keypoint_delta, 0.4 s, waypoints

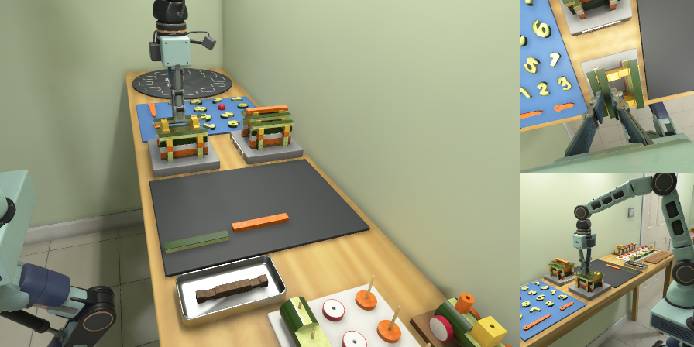R -187 329 803, 0 100 0, 37 0 -93, 16. Base. Camera 448, 3 53 85, 100 -5 0

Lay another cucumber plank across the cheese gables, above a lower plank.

R500500501495501511505500485 B500500500
